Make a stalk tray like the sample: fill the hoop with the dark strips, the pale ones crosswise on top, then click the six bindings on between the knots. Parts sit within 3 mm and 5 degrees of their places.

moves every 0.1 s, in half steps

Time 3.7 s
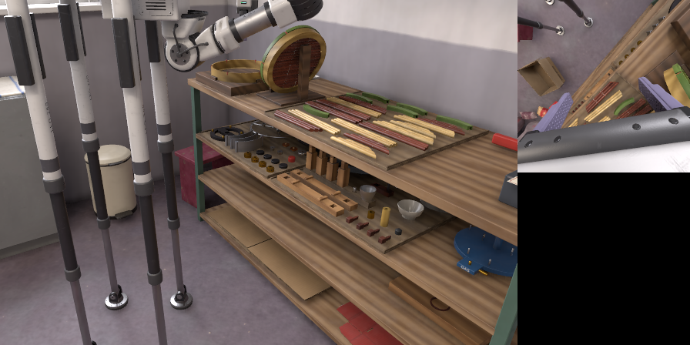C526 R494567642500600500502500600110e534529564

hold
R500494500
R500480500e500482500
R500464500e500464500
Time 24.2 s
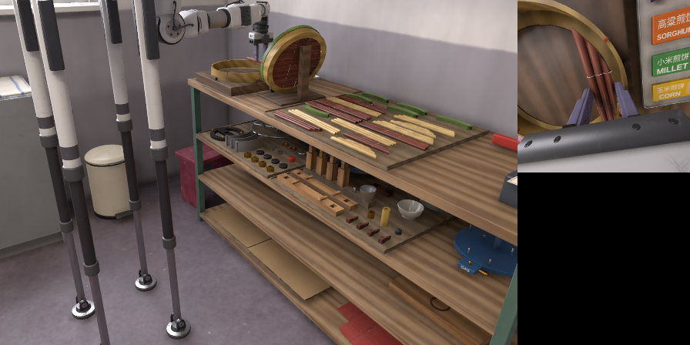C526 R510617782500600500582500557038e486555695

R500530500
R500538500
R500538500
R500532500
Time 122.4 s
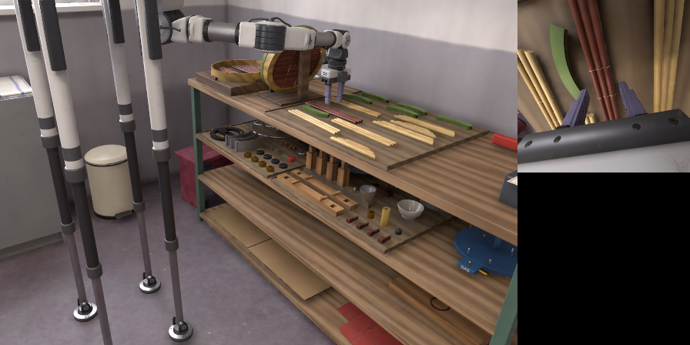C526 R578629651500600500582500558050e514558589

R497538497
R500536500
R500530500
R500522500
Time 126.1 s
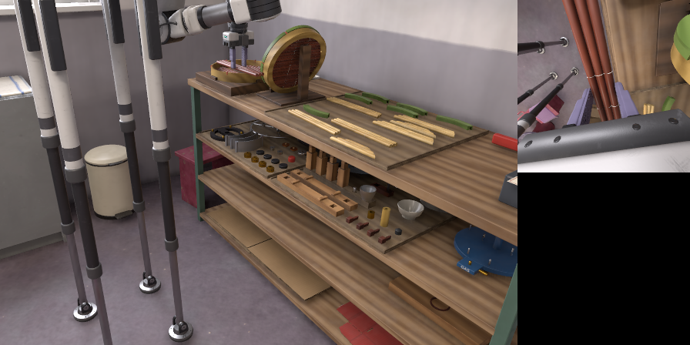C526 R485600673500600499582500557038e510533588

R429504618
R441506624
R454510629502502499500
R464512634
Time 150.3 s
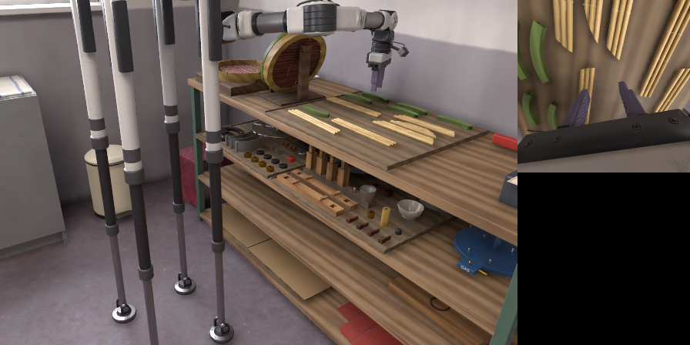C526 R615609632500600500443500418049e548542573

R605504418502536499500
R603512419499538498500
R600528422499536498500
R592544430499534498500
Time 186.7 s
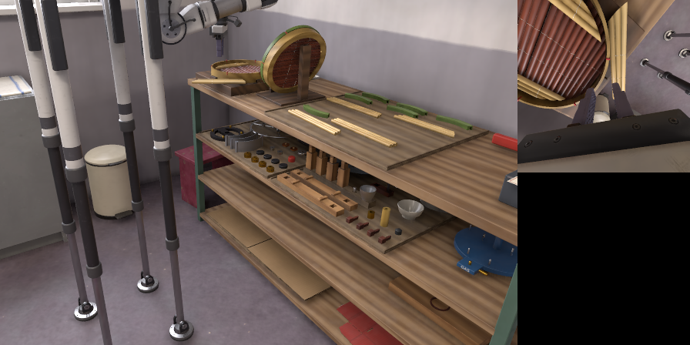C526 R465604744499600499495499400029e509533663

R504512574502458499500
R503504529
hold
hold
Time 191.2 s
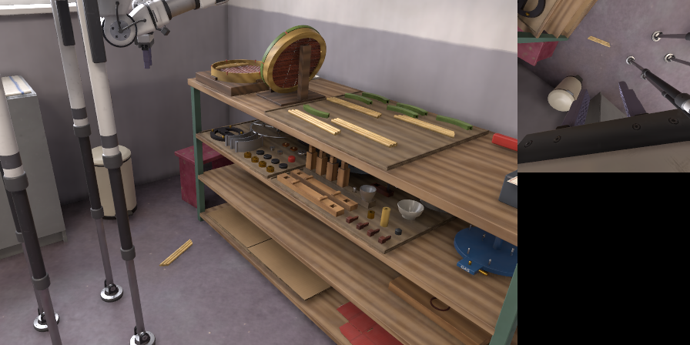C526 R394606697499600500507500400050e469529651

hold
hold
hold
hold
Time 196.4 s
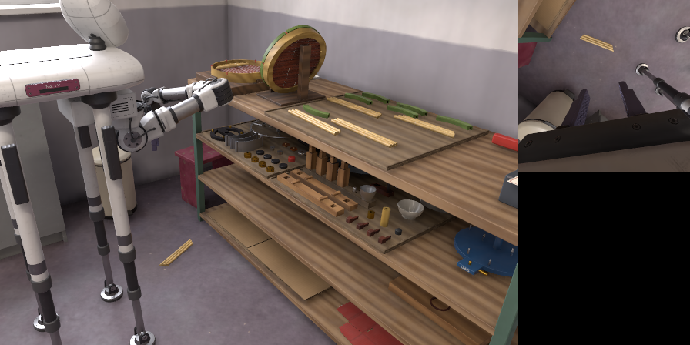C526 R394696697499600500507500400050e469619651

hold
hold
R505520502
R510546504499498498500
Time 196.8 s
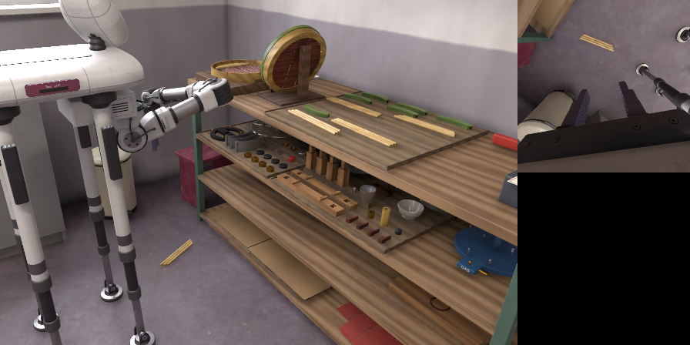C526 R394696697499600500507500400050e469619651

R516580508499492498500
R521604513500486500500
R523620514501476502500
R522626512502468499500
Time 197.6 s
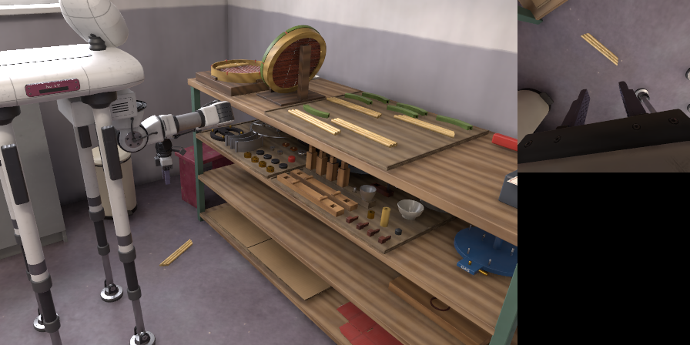C526 R402743701500600499542500409050e470644658

R517628510502464499500
R515628511502464499500
R516630508503462501500
R514630507503462501500e472570520
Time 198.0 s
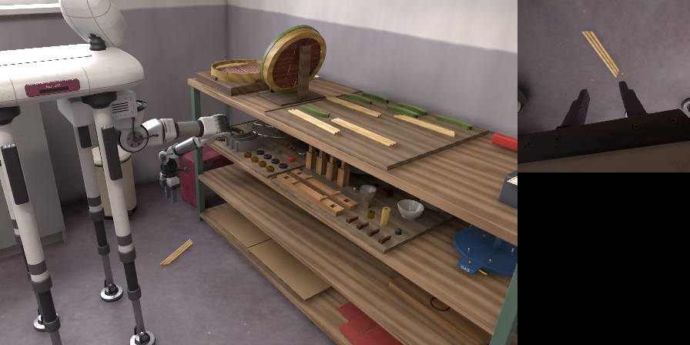C526 R405770703500600500564500423050e466659661

R511630506502464499500
R509628507502464499500e468592502
R509630507500464500500e472616475
R509630505500468500500e466618469
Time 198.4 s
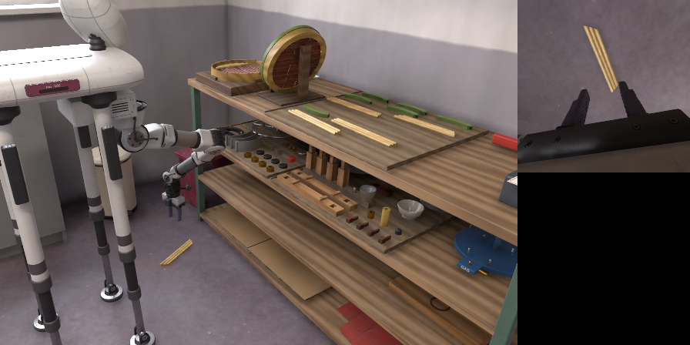C526 R408796704500600499582500442050e460678662

R504630505502478499500e455614469
R503626503503488501500e447600476
R503612501503494501500e447592472
R502592504e448576478
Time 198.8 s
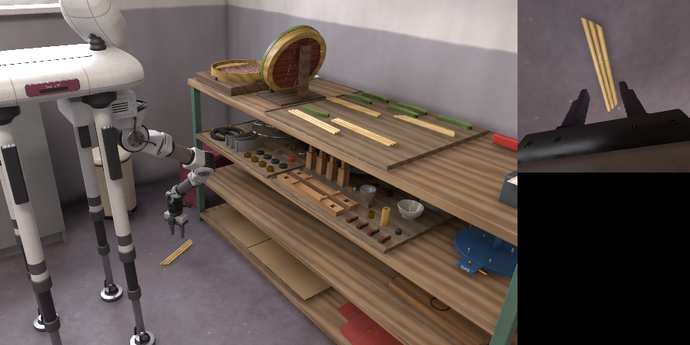C526 R409822704500600499588500453050e449698657

R499568503
R501544502
R501520502
hold
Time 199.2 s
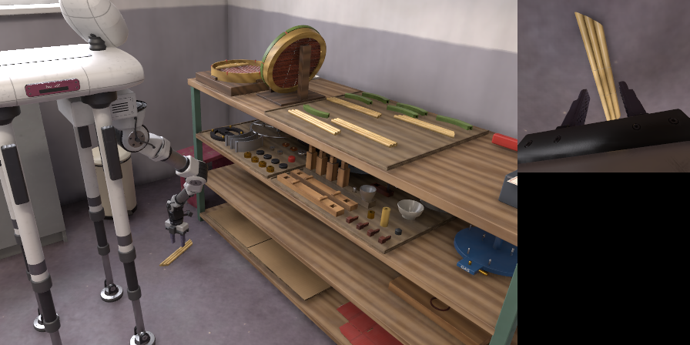C526 R408832704500600500588500453050e443706655

hold
hold
hold
R500518496
R498536490
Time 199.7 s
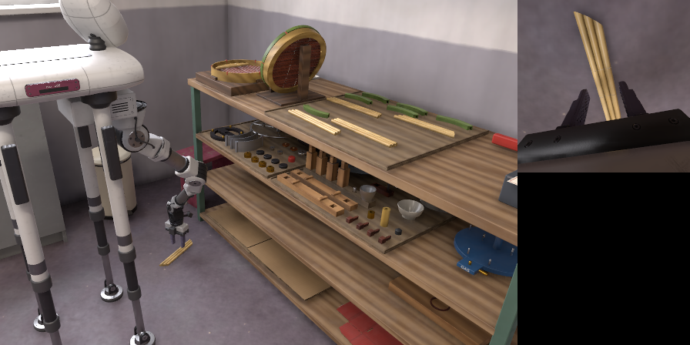C526 R408834704500600500588500453050e442707655

R496548491
R499546498499502498500
R501538502
R501528502500500500500
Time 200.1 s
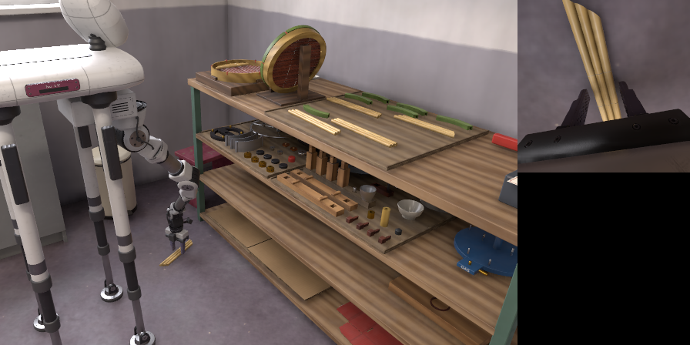C526 R408843703500600499588499452050e434712655

R500516500
hold
hold
R500498500500500500479
hold
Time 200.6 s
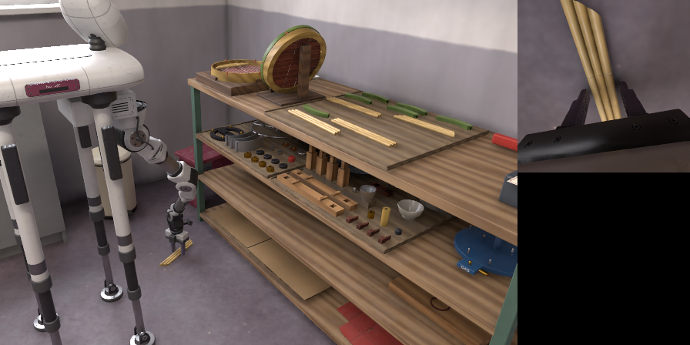C526 R408844703500600500588500452050e432713655

hold
hold
hold
hold
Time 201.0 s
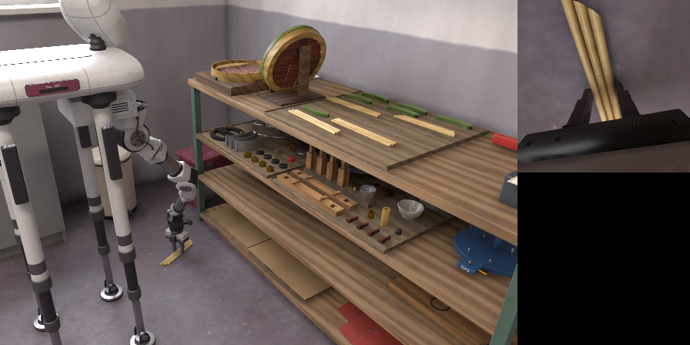C526 R408844703500600500588500452038e433713655

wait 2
R500488500
R500474500
R502454499
R501440497
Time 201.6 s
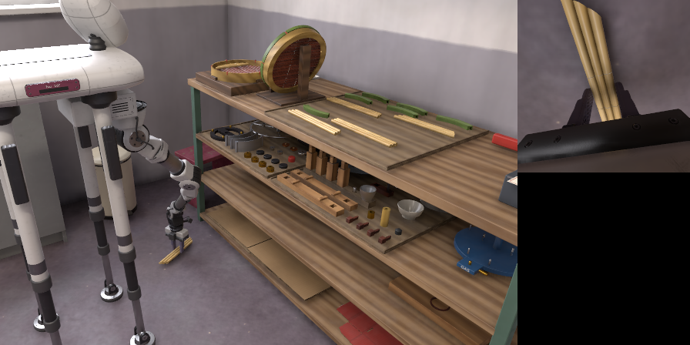C526 R408839703500600500588500452038e437710655

R500424500500496500500
R500412500500490500500
R498398501498474501500
R497388499498456501500
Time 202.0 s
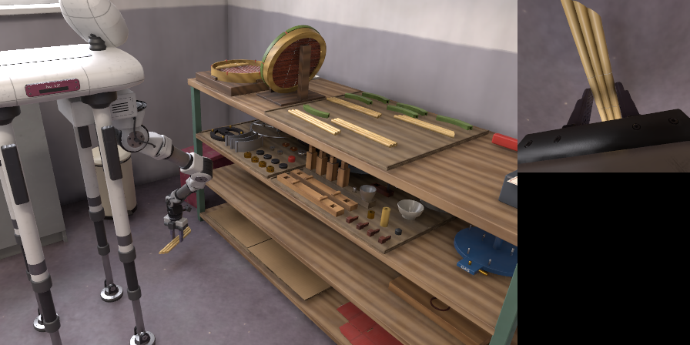C526 R408824703500600501590500456038e450699655

R497390497498440501500
R497398499500434500500
R497402499498432501500
R496404500498432501500
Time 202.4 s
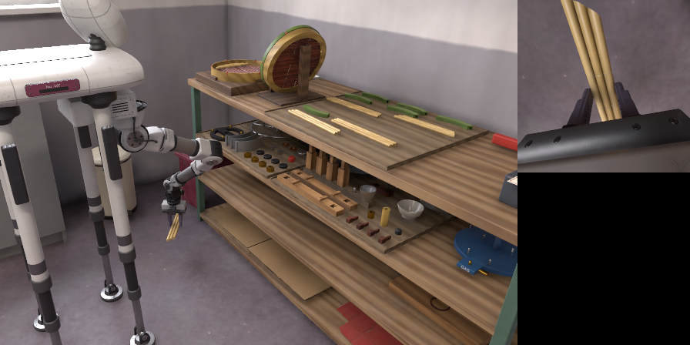C526 R408800703500600501600500502038e459682660

R496402500498432501500e518400534
R496404500500430500500e512404530
R494402500500430500500e510402524
R494404500500432500500
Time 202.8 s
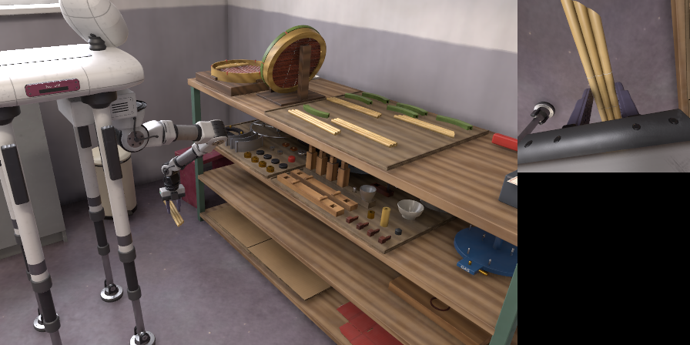C526 R407781703500600500587500549038e463662665

R494402502500432500500
R494404500498432501500
R492404501498432501500
R492404501500432500500
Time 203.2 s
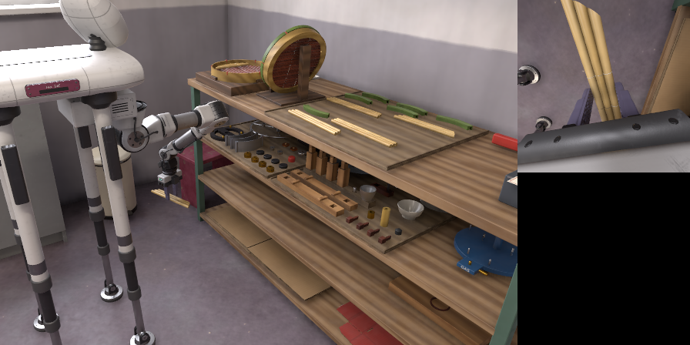C526 R405761704500600500555500583038e463643667

R494402500500432500500
R493402499500432500500
R491404499500432500500e502434478
R490404502500432500500e509454470
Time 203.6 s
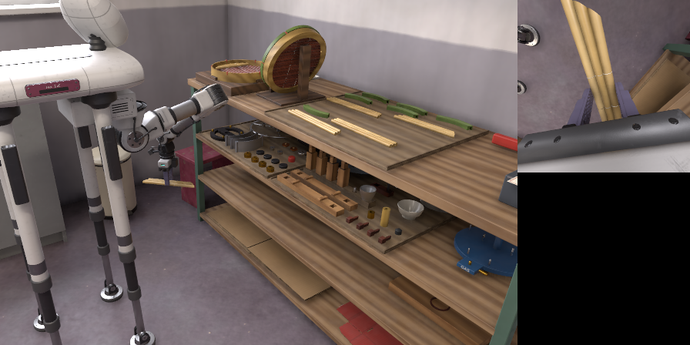C526 R404741704500600501510499599038e463626664

R490404502497432499500e511460469
R492404501497432499500e518472465
R489400500500434500500e516480465
R489396500500438500500e522492463
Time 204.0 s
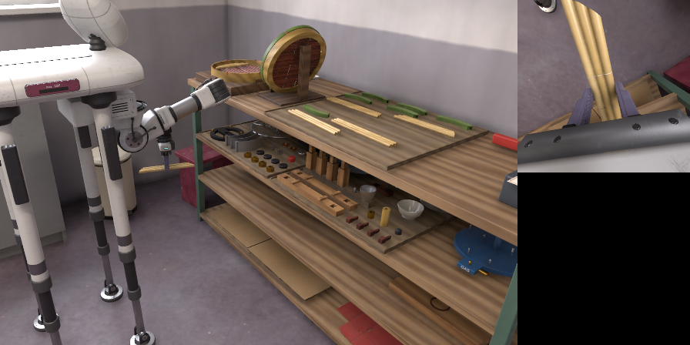C526 R402721704500600500464500593038e466620657

R488398503500454500500e512486471
R490408502498472501500e511494478
R492430501498486501500e510508487
R494454500e507512495
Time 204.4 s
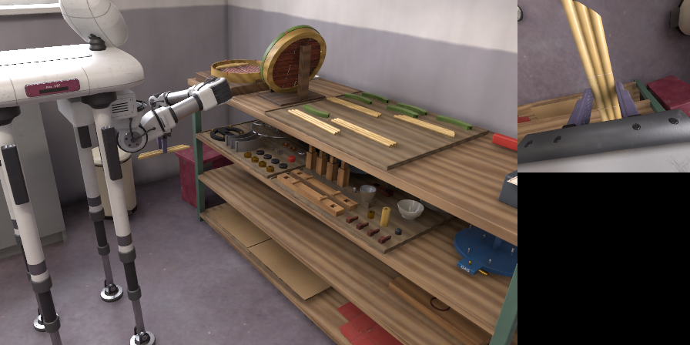C526 R400702704500600500442500582038e468619652

R496480502
hold
R501500502
hold
hold
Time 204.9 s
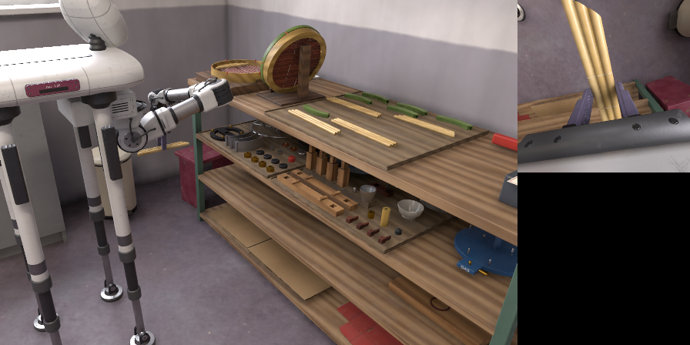C526 R399699704500600500442500582038e469619651

R500498500
R500494500e500492500
R500486500e500484500
R500478500e500476500
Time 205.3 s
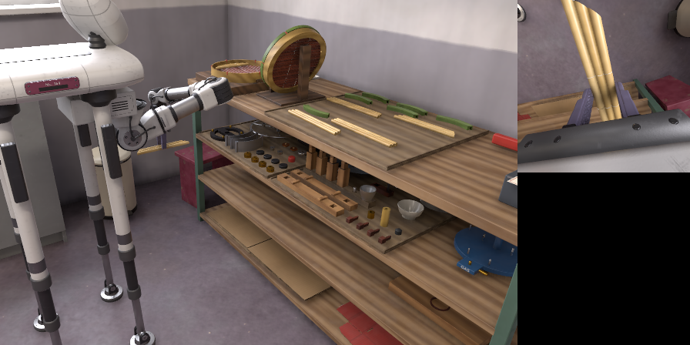C526 R399698704500600500442500582038e469618651

R500470500e500472500
R500462500e500464500
R500456500e500458500
R500450500e500452500
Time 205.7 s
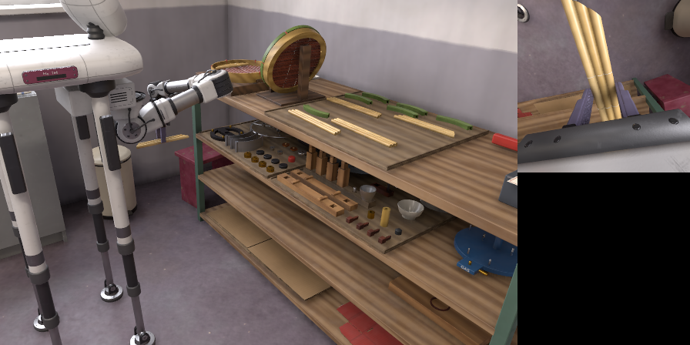C526 R399689704500600500442500582038e469611651

R500444500e499448498
R500444500e499448498
R500452500e500452500
R500454500e500454500
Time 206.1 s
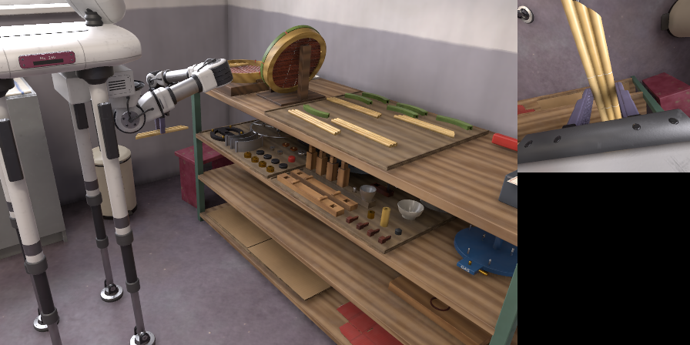C526 R399678704500600500442500582038e469601651

R500456500e500456500
R500458500e500456500
R500458500e500456500
R500458500e500458500
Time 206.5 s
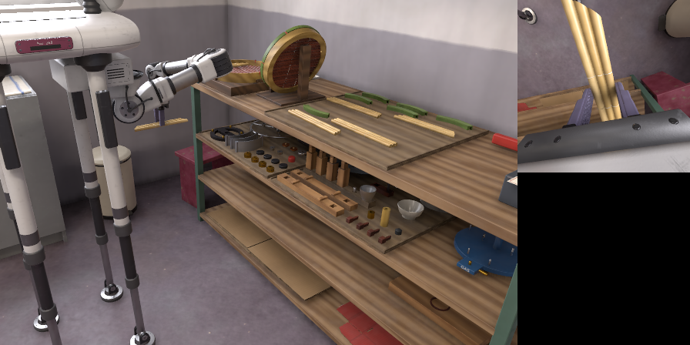C526 R399670704500600500442500582038e469592651

R500458500e500458500
R500456500e500458500
R500456500e500456500
R500456500e500456500
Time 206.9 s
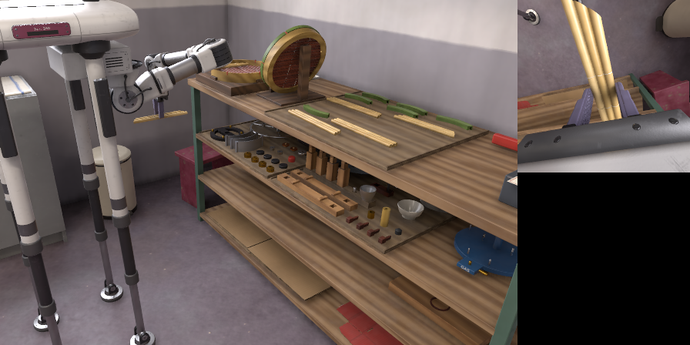C526 R399661704500600500442500582038e469583651

R500458500e500456500
R500458500e500458500
R500458500e500458500
R500458500e500458500
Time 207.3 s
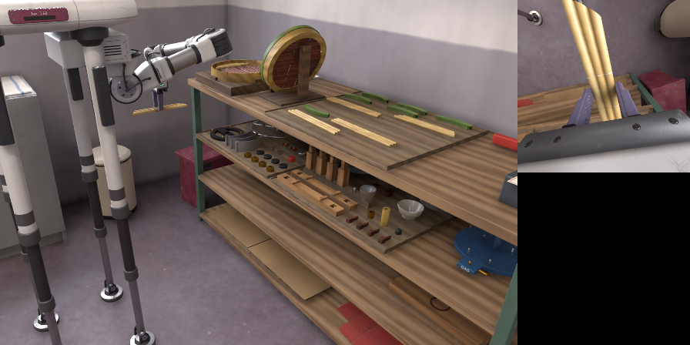C526 R399652704500600500442500582038e469574651

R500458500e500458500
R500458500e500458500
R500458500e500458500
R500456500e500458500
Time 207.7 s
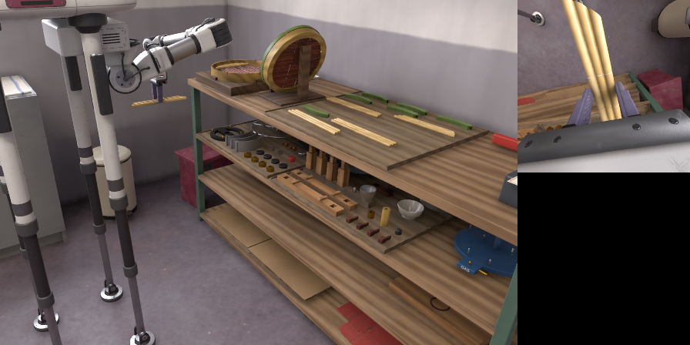C526 R399645704500600500442500582038e469566651

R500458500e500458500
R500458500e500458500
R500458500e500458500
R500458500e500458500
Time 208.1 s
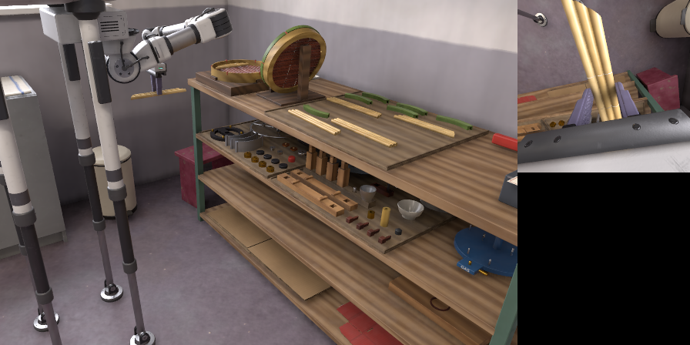C526 R399635704500600500442500582038e469557651

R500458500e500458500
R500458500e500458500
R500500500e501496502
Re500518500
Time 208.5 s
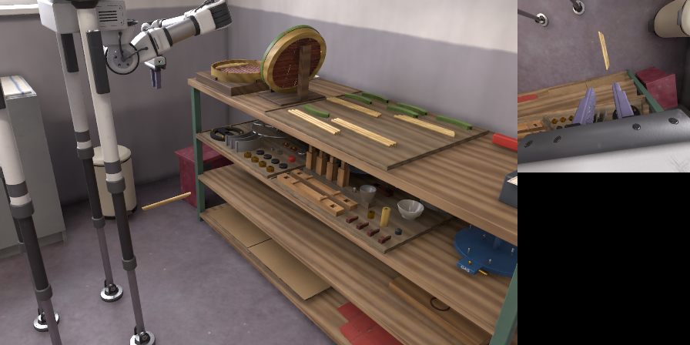C526 R399632704500600500442500582029e469550651

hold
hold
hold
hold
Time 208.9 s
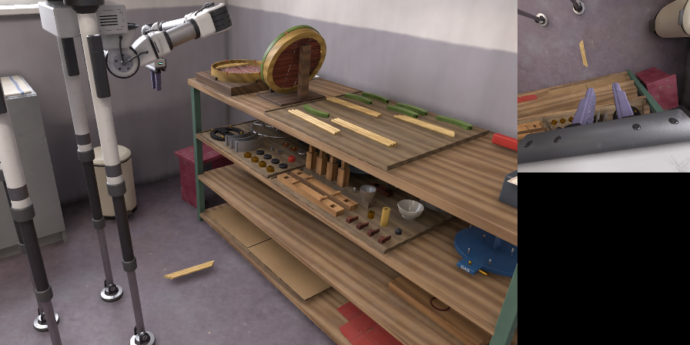C526 R399632704500600500442500582029e469553651

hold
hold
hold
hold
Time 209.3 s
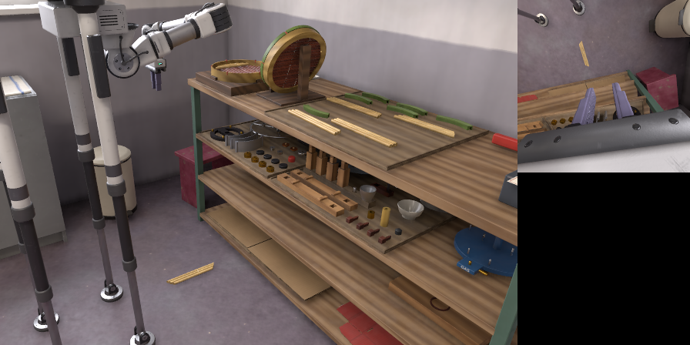C526 R399632704500600500442500582029e469553651

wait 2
R500500500
R500506500e500506500
R500516500e500516500
R500528500e500528500
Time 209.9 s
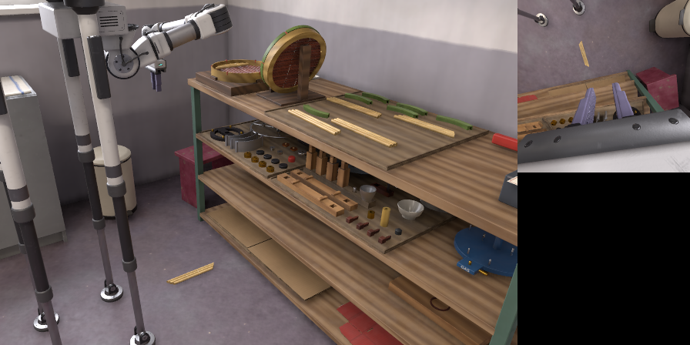C526 R399633704500600500442500582029e469554651

R500536500e500536500
R500544500e500542500
R500552500e501548502
R500552500e501548502
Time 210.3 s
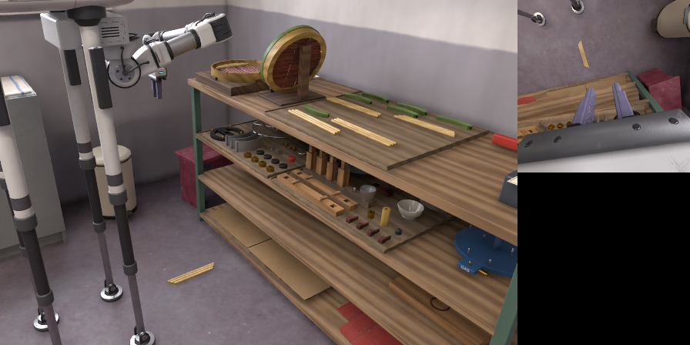C526 R400641704500600500442500582029e469563651

R500548500e501546502
R500542500e500542500
R500542500e500542500
R500540500e499540498
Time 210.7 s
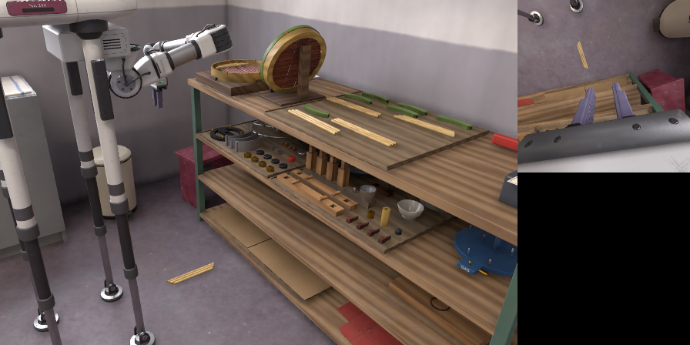C526 R399652704500600500442500582029e469572651

R500542500e499544498
R500548500e500548500
R500546500e500548500
R500546500e500546500
